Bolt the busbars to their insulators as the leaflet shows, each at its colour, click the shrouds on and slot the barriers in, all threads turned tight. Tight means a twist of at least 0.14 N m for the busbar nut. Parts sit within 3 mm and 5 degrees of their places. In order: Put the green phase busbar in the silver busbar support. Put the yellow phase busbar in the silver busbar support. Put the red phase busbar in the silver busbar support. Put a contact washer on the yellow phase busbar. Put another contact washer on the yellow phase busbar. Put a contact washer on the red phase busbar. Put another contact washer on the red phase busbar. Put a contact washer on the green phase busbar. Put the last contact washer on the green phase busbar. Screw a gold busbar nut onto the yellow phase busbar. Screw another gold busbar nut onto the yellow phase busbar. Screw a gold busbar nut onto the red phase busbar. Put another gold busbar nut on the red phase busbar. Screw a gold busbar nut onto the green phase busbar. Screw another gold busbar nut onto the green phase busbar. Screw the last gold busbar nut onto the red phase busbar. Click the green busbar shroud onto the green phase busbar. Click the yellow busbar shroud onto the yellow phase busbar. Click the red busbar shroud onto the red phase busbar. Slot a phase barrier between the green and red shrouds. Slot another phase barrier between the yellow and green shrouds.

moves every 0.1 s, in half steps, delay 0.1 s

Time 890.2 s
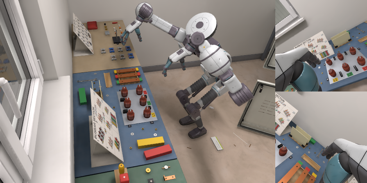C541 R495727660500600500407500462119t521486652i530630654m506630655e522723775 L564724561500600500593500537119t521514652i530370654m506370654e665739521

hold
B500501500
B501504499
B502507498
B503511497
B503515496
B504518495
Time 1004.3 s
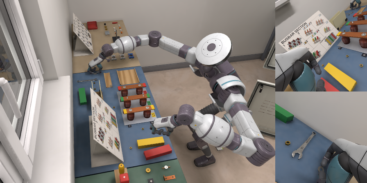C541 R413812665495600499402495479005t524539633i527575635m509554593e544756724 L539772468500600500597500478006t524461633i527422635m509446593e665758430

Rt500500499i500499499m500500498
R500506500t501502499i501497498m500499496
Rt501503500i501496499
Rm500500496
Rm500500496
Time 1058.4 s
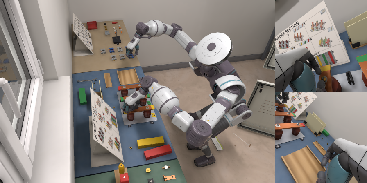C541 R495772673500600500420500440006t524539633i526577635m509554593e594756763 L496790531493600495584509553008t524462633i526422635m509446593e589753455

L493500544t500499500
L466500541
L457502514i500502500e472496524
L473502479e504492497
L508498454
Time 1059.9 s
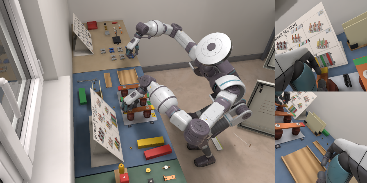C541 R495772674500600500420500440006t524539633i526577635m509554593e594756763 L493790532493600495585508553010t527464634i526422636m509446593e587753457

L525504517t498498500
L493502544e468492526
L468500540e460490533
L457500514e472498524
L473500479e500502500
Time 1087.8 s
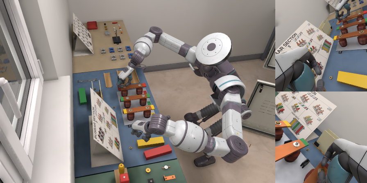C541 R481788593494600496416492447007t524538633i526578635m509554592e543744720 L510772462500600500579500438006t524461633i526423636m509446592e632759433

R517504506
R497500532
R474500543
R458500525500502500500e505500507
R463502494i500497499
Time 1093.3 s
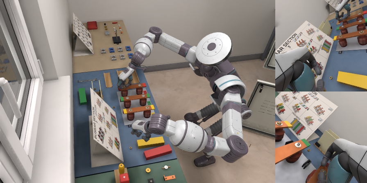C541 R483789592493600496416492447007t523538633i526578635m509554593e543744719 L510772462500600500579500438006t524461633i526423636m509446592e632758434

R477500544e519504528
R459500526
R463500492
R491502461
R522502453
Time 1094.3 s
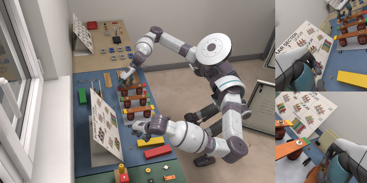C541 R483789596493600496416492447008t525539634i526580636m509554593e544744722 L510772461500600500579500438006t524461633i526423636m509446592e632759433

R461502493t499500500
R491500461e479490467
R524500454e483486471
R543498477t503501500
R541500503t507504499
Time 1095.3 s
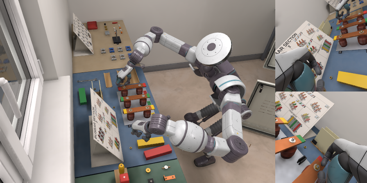C541 R478789598493600495416492447006t524539633i526578635m509554593e545746723 L510772462500600500579500438006t524461633i526423636m509446592e632759433

R524500454
R542498475
R542500501t508503499
R510500532
R479500545t501501500
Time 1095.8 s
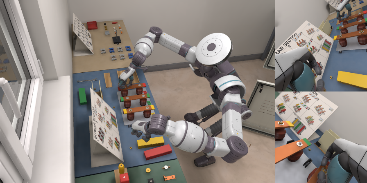C541 R484789593493600496416492447007t525538633i526578635m509554593e543744720 L510772461500600500579500438006t524461633i526423636m509446592e632759433

R457502527t499500500e505500507
R460502495
R492500462
R522500453
R530498473
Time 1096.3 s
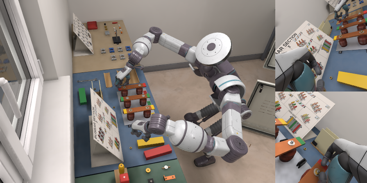C541 R477789594493600496415492447008t518538633i526578635m509554593e543745720 L510772462500600500578500438006t524461633i526423636m509446592e632759434

R528500494t510501501
R520498501501500498500t511502501
R501498507504500497500t507502500
R494500508502500496500t501500500
R494502508
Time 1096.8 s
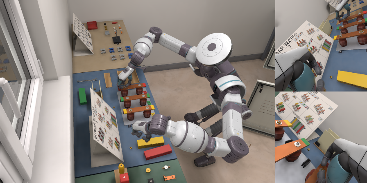C541 R481789593495600497416494446006t526539633i526578635m509554593e543745720 L510772461500600500579500438006t524461633i526423636m509446592e632759433

Rt498500500
hold
Rt499500500
hold
hold
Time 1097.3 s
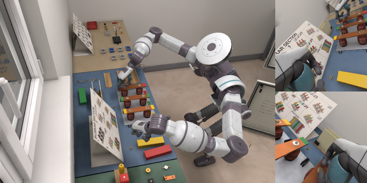C541 R480789594495600497416494447007t524539634i526578635m509554593e543745720 L510772462500600500579500438006t524461633i526423636m509446592e632759433

R500500500t500501500i500499500
R501498498503502499500
Re498490495
hold
hold
hold
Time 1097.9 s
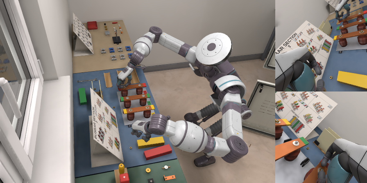C541 R481789594496600498415495447005t524540633i526577635m509554593e543744719 L510772462500600500579500438006t524461633i526423636m509446592e632759433

Rt500501500i500498500
Rt500504500i501495500
Ri501495500
Rt500504500i501495500
R500500500t500499499i500495500
Ri500495500
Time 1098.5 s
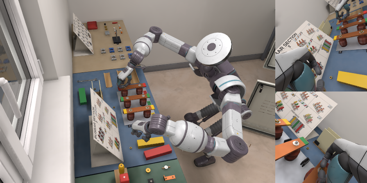C541 R481789594496600498415495447000t524542634i527572636m509554593e543744719 L510772462500600500579500438006t524461633i526423636m509446592e632759433

Rt501506497i501494497m500500499
Rt502516493i503486491m500500496
Rt503525486i505479484
Rt504526485i506477483m500500496
Rt504528485i506475482m500500496
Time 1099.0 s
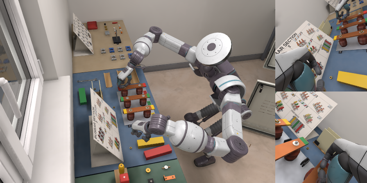C541 R481789594496600498415495447000t524542633i527571637m509554589e543744719 L510772462500600500579500438006t524461633i526423636m509446592e632759433

Rm500500496
Rt504527484m500500496
Ri506474481m500500496
hold
Rm500500496
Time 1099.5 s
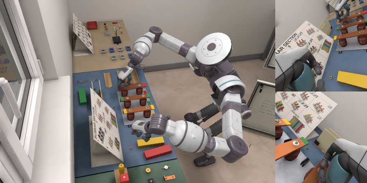C541 R481789594496600498415495447000t524543634i527571637m509554583e543743719 L510772462500600500579500438006t524461633i526423636m509446592e632759433

R500504500
R500506500500504500500
R500506500500518500500m500501499
R500506500500532500500
R501506498500538500500e488486476
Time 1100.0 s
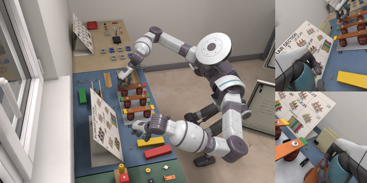C541 R481789594496600498413495452000t525543634i527571637m509555579e542743719 L510772462500600500579500438006t524461633i526423636m509446592e632759433

R499506497500540500500
R499506497500540500500
R500506500502540501500e485480468
R498506499503540499500
R498506499501540498500
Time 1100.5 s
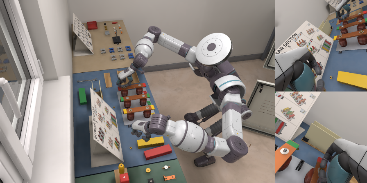C541 R481789594495600499401495485000t522543634i527571637m509555579e539739712 L510772462500600500579500438006t524461633i526423636m509446592e632759433

R500506500500540500500
R499506502502540501500e484482460
R498506499503540499500
R498506499503540499500
R498506499500538500500
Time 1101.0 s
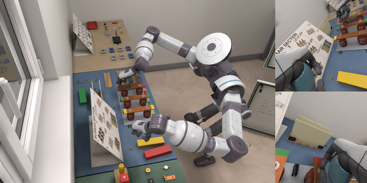C541 R481789595495600501403495522000t520543634i527570637m509555579e535735702 L510772462500600500579500438006t524461633i526423636m509446592e632759433

R498504499500538500500
R498504499503540499500e484492456
R499506497503540499500t511527483i505476482e486486452
R501506498503540499500e493466452
R500504500500536500500e497466458
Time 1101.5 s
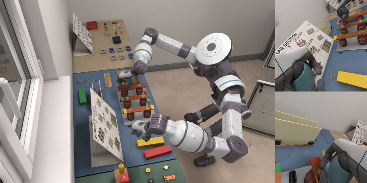C541 R481789595496600503416495555000t518544633i528570636m509555579e531733691 L510772462500600500579500438006t524461633i526423636m509446592e632759433

R499504497502522501500
hold
hold
hold
R498500499500500500500
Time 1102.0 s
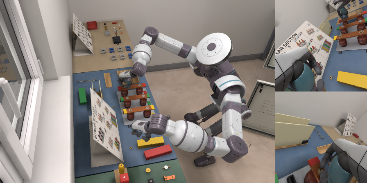C541 R481789595496600504426495567000t518544633i528570636m509555579e531729686 L510772462500600500579500438006t524461633i526423636m509446592e632759433

hold
Rt513527483i505476483
hold
R500500500500500500500
hold
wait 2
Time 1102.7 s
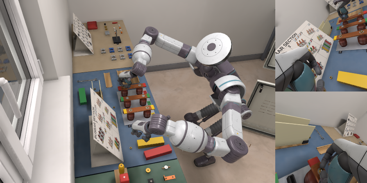C541 R481789595496600503426495567000t519544634i527570637m509555579e531729686 L510772462500600500579500438006t524461633i526423636m509446592e632759433

Rt512525485i504478485
Rt506512494i502489494
Rt499500500i499500500
Rt499499500i499501500
hold
Rt500498500i500502500
Rt502497500i500504500m500499503
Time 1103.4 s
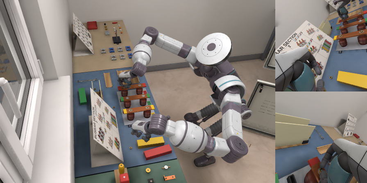C541 R481789595496600503426495567000t518543634i527570637m509555579e531729686 L510772462500600500579500438006t524461633i526423636m509446592e632759433

Rt504495500i500507499m500500507
Rt504496500i499506499m500498509
Rt503498499m500499509
Rt502500500m500500506
Rm500501504
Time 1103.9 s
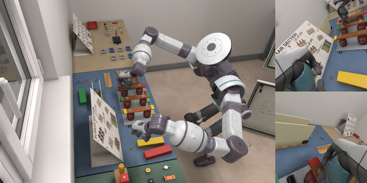C541 R481789595496600503426495567007t523538633i526578636m509553590e531729686 L510772462500600500579500438006t524461633i526423636m509446592e632759433

hold
R500496500
R498490499500502500500
R498482499m500500501
R500474500
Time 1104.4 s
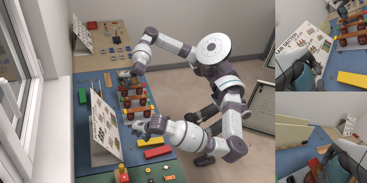C541 R481787595496600503427495568007t523538634i526578636m509554592e531728686 L510772462500600500579500438006t524461633i526423636m509446592e632759433

R484472505500494500500
R460474513500486500500
R432476523500476500500e511492526
R413474529499468502500
R404474534499464502500
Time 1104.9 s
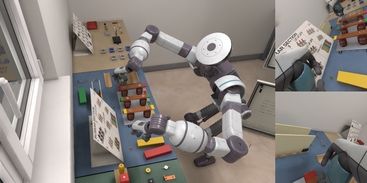C541 R470780598496600503418495557007t524538634i526578636m509554593e533726689 L510772462500600500579500438006t524461633i526423636m509446592e632759433

R401480535501464503500e509510534
R399490535500462504500e508516533
R397496535498462504500e503524529
R396500536498462504500e500528522
R396502536498462504500e498530517
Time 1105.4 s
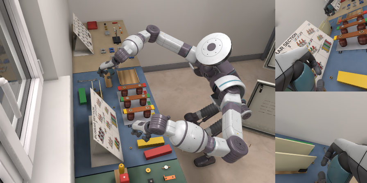C541 R443776607495600502404495526007t524538634i526578636m509554593e534730697 L510772462500600500579500438006t524461633i526423636m509446592e632759433

R402520533497462505500e495534513
R411542528497464505500
R434568522500464504500
R463588515500464504500
R485582508498470504500e501548525
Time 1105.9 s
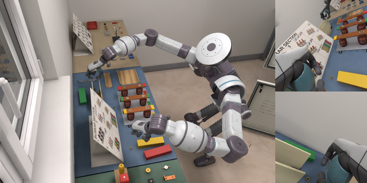C541 R421787614493600500401493492007t524538634i526578636m509554593e532740699 L510772462500600500579500438006t524461633i526423636m509446592e632759433

R496560503496480503500e503528520
R501534498499490502500e503514511
R503518499500496500500e500514504
R501506498e501504503
Re503502504
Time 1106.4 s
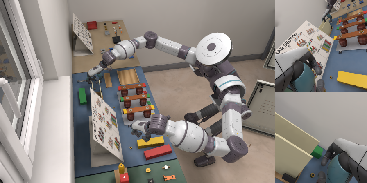C541 R420798614492600499403492479007t524538634i526578636m509554593e532748702 L510772462500600500579500438006t524461633i526423636m509446592e632759433

hold
hold
hold
hold
R498508499497506501500
R499518497493514501500
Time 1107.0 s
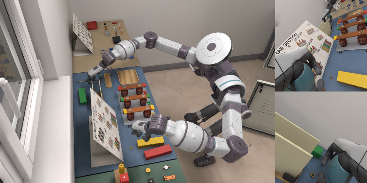C541 R420798614492600498403492479007t524538634i526578636m509554593e532748703 L510772462500600500579500438006t524461633i526423636m509446592e632758433

R500530496488522498500
R498536495485528499500
R498540495485528499500e498512499
R500540496488524501500
R501532498493516501500
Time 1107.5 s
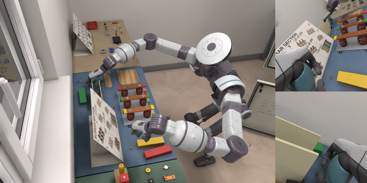C541 R420806613492599489400492500007t524538634i526578636m509554593e532751703 L510772462500600500579500438006t524461633i526423636m509446592e632759433

R501526498
R500516500
R500508500
Rt501500500
hold
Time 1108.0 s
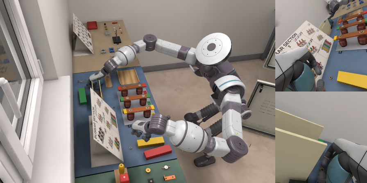C541 R420812613491599486401492508007t524539633i526578636m509554593e532754703 L510772462500600500579500438006t524461633i526423636m509446592e632759433

hold
R500500500t500503500i500496500
R500496500t500504500i501494500
R498494499t500504500
Rt500503500i501494500
Rt500503500i501494500
Rt500503500i501494500
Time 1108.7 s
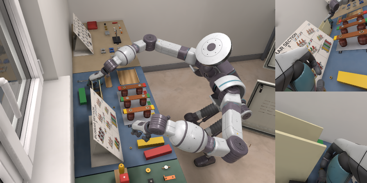C541 R419811612491599486401492507000t524543633i527571636m509554593e532754702 L510772462500600500579500438006t524461633i526423636m509446592e632759433

Rt500501499i500497498m500500499
Rt501504497i501495496m500500496
Rt501507495i501493494
Rm500500496
R500498500t501510496i501492496m500500496
